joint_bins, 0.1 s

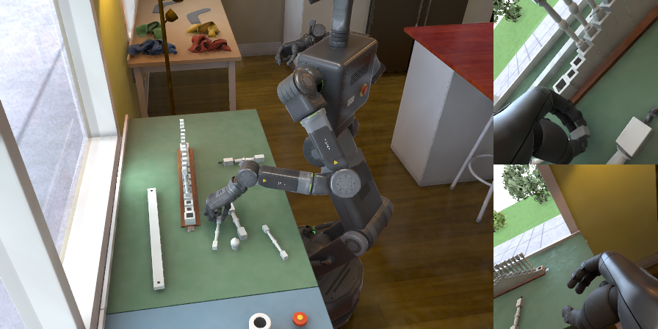R joints 1 52 16 105 111 -76 14, 370 -294 1077, -22 84 -50, 97 25 0, 24, tips 15 27 124, 24 66 125, 6 66 125, -10 40 66, -22 39 59. L joints -46 7 42 129 23 -58 11, 139 479 830, -4 6 -100, -82 -58 0, 10, tips 15 -34 124, 24 -58 126, 6 -59 125, -9 -40 60, -21 -40 55. Torso joints 376. Base. Camera -608 1332 1893, 48 -65 -59, -81 -59 0

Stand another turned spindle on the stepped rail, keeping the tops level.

128 128 128 128 128 128 128 65 128 128 128 128 128 128 128 128 128 128 128 128 128 128 128 126 132 136 131 143 125 130 0 128 128 128 128 128 128 128 128 128 128 128 127 128 128 128 128 128 128 128
